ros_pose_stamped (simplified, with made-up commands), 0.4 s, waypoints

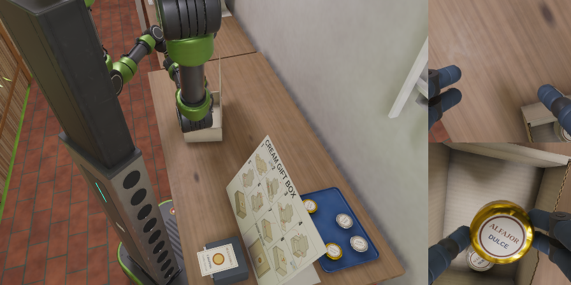R 369 77 139, -7 -7 -99, -85 53 3, 49, tips 0 -32 145, 12 33 147, -12 34 147. L 485 302 164, 31 18 -93, 38 -92 -6, 69, tips 0 44 145, 12 -43 147, -12 -42 147. Base. Camera -351 -675 1052, 49 46 -74, 65 -76 -4
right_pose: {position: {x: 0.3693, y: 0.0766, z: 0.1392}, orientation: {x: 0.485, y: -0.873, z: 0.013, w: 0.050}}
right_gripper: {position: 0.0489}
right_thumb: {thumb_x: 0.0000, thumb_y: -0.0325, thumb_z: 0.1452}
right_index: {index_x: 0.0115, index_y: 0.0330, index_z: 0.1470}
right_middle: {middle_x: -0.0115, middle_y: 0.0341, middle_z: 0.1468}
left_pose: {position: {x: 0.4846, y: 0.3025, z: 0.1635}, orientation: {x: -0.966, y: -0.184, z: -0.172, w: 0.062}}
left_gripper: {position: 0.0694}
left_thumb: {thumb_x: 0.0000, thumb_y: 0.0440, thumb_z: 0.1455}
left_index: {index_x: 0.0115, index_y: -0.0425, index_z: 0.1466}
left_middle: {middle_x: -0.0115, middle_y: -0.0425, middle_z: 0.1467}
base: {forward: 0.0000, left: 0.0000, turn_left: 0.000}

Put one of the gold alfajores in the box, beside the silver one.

right_pose: {position: {x: 0.4106, y: 0.0959, z: 0.1372}, orientation: {x: 0.543, y: -0.839, z: 0.027, w: 0.043}}
right_gripper: {position: 0.0344}
right_thumb: {thumb_x: 0.0000, thumb_y: -0.0221, thumb_z: 0.1428}
right_index: {index_x: 0.0115, index_y: 0.0234, index_z: 0.1456}
right_middle: {middle_x: -0.0115, middle_y: 0.0245, middle_z: 0.1455}
left_pose: {position: {x: 0.4845, y: 0.3021, z: 0.1637}, orientation: {x: -0.967, y: -0.179, z: -0.168, w: 0.063}}
left_gripper: {position: 0.0701}
left_thumb: {thumb_x: 0.0000, thumb_y: 0.0443, thumb_z: 0.1455}
left_index: {index_x: 0.0115, index_y: -0.0435, index_z: 0.1466}
left_middle: {middle_x: -0.0115, middle_y: -0.0437, middle_z: 0.1467}
base: {forward: 0.0002, left: -0.0006, turn_left: 0.001}
